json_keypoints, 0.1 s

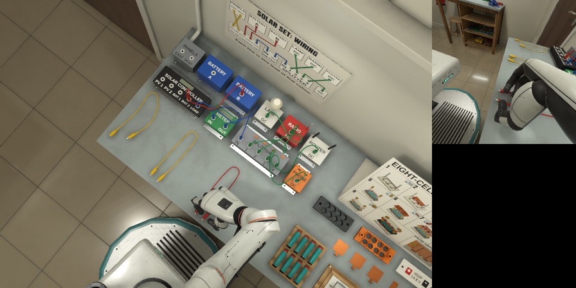R 396 83 33, -37 -1 -93, 0 100 -1, 10, tips 24 45 154, 25 90 157, 9 62 105, -14 57 93, -30 55 85. Base. Camera 441 90 1404, 12 11 -99, 72 -70 1
{"arm": {"points": [441.3, 83.6, 143.8, 396.3, 68.0, 32.7, 396.4, 97.7, 32.5], "thumb": [24.4, 44.6, 154.5], "index": [24.7, 89.6, 157.2], "middle": [8.9, 61.7, 105.2], "ring": [-13.8, 57.5, 93.4], "little": [-30.1, 55.5, 84.6]}, "base": [0.0, 0.0, 0.000]}

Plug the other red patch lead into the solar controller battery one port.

{"arm": {"points": [412.8, 82.7, 133.3, 367.6, 67.4, 22.3, 367.9, 97.1, 22.0], "thumb": [24.4, 44.7, 154.4], "index": [24.6, 89.1, 157.0], "middle": [8.4, 61.9, 104.6], "ring": [-13.9, 57.5, 93.6], "little": [-29.8, 55.5, 84.6]}, "base": [-0.2, 0.1, 0.000]}
